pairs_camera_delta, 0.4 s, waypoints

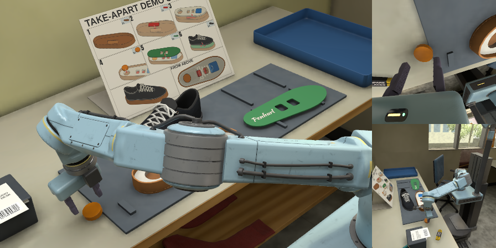R -197 149 1159, 21 73 65, 74 -55 38, 52. Base. Camera 812, -6 -83 -56

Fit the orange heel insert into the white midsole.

position x=+6 y=+20 z=+18 rotation rx=+0.1 ry=+0.3 rz=-0.4 | base forward=+0 left=+0 turn_left=+0.0
